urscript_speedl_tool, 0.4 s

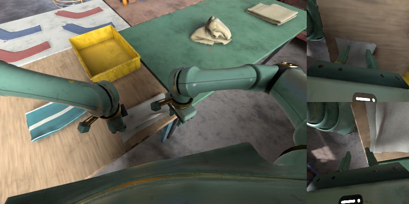R 92 448 176, 4 99 -9, -50 10 86, 44. L -136 456 158, -1 100 3, -45 -3 89, 48. Base. Camera 1289, 0 87 49, 100 0 0

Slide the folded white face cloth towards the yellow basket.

speedl(in_tool([0.002, 0.000, -0.021, -0.14, 0.00, 0.00]), a=5) # right
rq_move(155) # right
speedl(in_tool([0.000, 0.000, 0.000, 0.00, 0.00, 0.00]), a=5) # left
rq_move(145) # left
set_base([0.000, 0.000, 0.000])
